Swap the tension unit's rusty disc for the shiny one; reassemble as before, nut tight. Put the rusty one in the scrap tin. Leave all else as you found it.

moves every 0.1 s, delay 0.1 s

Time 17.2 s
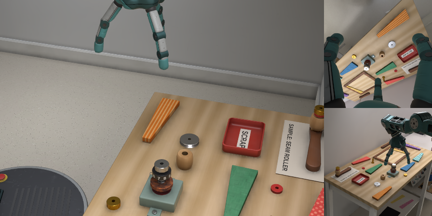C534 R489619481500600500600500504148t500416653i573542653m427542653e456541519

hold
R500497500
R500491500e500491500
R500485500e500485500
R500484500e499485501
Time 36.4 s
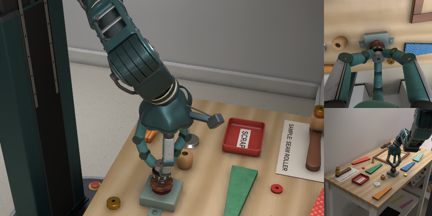C534 R500656433495600494429492430020t500483651i516509652m484509652e467586487

R499497500497439502500
R499497500499439501500
R499497499499439500500
R499497499499439500500t500527484m534480472
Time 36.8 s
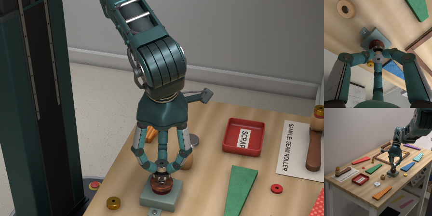C534 R499656434501599489506489401020t500483651i516509652m484509652e474576481

R499497498499439500500
R500497498499439500500
R500497498499439501500
R501497498499439501500
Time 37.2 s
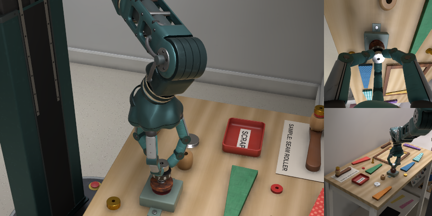C534 R499656434509599494579489440020t500483651i516509652m484509652e479575482

R502497498500439503500
R502497498499439504500
R503498499498439505500
R503498500497439504500
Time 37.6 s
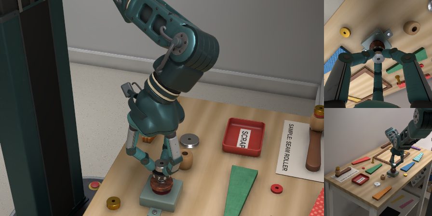C534 R499656433506600502598493521020t500483651i516509652m484509652e479584490

R502498500497438503500
R502498501497438502500
R502498501497438501500
R501498502498439499500
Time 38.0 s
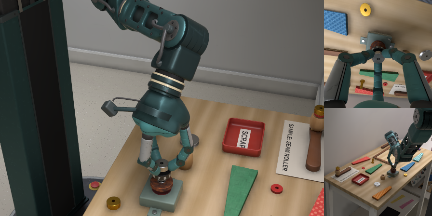C534 R499656433499600502547499588020t500483651i516509652m484509652e474596503

R501498502499441499500
R501497501499448499500
R501497501499469499500
hold
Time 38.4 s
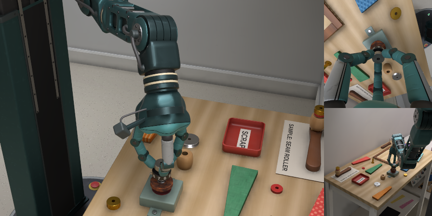C534 R499656433499600500473500596020t500483651i516509652m484509652e466602509

hold
R501497501500500499500t500524486i468482476m532482475
Rt500511495i484491492m516491491
Rt500499500i499500500m500500501
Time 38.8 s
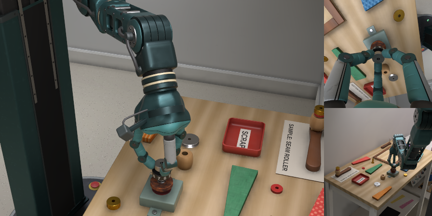C534 R499656433500600500469500595020t500483652i516509652m484509652e465602509

Ri501500500m499500500
Rt500499499i501500499m499501499
Rt500499499i501500499m499501499
Rt500497500i502501499m497502500
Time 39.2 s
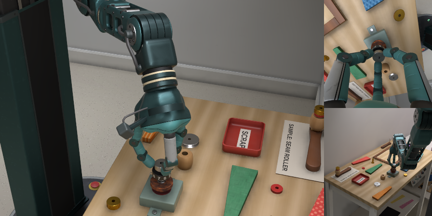C534 R499655433500600499470501595025t500480652i519511653m482511652e465602509

Rt500492500i506503499m494503500
R499501501t500493501i506504499
Ri504502500
hold
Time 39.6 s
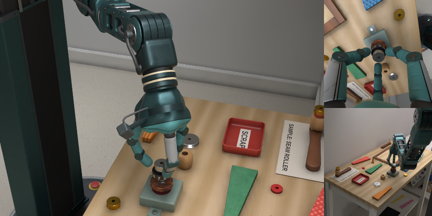C534 R499655433500600500470501595038t500473652i524514652m477513652e465602509

R500501501501516500500
R500502501501538500500
R501502500500554500500
R501501499500560501500
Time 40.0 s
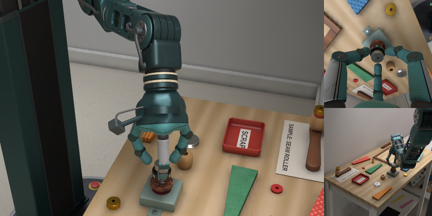C534 R499656434500600501503499600040t500472652i525514652m476514652e467601509

R501500499501561500500
R501499499502561499500
R500499499502561497500
R499498499502561496500
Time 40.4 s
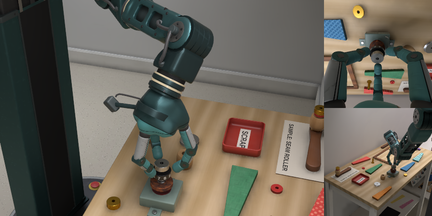C534 R499656433502600502577497563040t500472652i525514652m476514652e475594501

R499499500502561495500
R499499500501561495500
R499499501500561496500
R499499501499561497500
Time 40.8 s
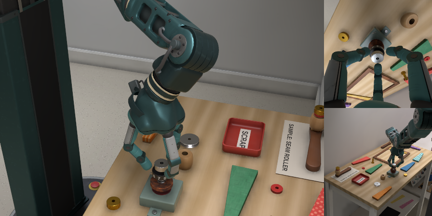C534 R499656433510600498598490483040t500472652i525514652m476514652e479582489

R500499500499561499500
R500500500500561500500
R500499500501561500500
R500500500500561499500
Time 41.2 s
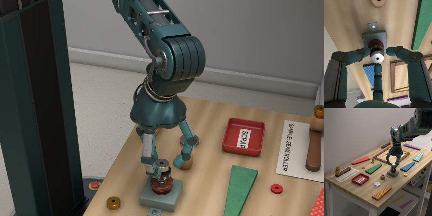C534 R499656434505599490551488415040t500472652i525514652m476514652e479574481

R500500500500561499500
R500500501501561500500
R501499500502561499500
R500500499503561498500
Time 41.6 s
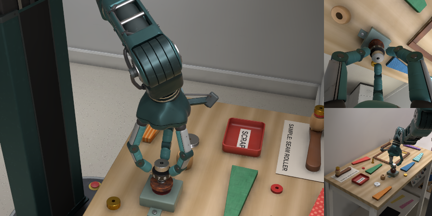C534 R499655433496599490468489406040t500472652i525514652m476514652e473578481

R499501499504561496500
R499501499503561495500
R499501501502561495500
R499501501501561495500
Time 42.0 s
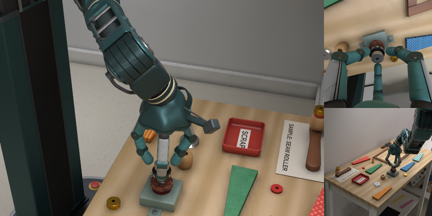C534 R499656433496600498407495463040t500472652i525514652m476514652e466588488

R500500502500561496500
R500500501500561498500
R501500501500559499500
R501500500499557500500
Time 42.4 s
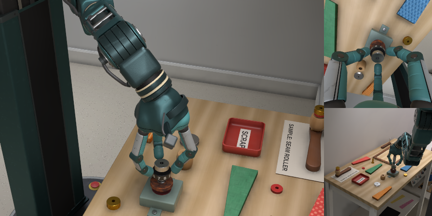C534 R499656433500600501411499546040t500472652i525514652m476514652e462599502

R501500500499546500500
R501500500499525500500
R501500500500508500500
hold
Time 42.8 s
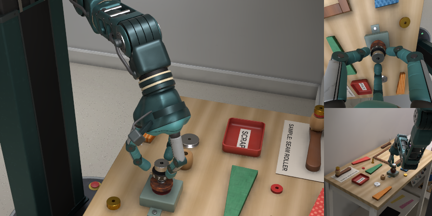C534 R499656433500600500446500584040t500472652i525514652m476514652e463602508

R500500500
Rt500505500i496498500m504498500
hold
Rt500505500i496498500
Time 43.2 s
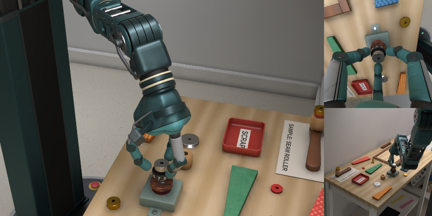C534 R499656433500600500446500584036t500475653i523513652m477513652e463602508

Rt500505500i496498500m504498500
Rt500505500i496498500m504498500
Rt500505500i496498500m504498500
Rt500500499i496498500m504498500
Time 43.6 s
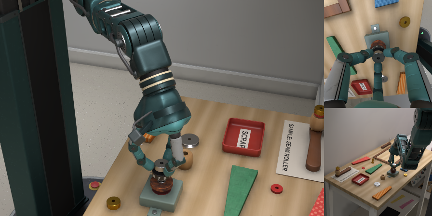C534 R499656433500600500446500584025t500480653i519511652m482511652e463602508

Rt500505498i495497498m505497498
Rt500516492i481489489m518489489
Rt500526485i470483478m529483478
R499500501500490500500t500529482i466480473m533481474
R499499501500469500500t500528483
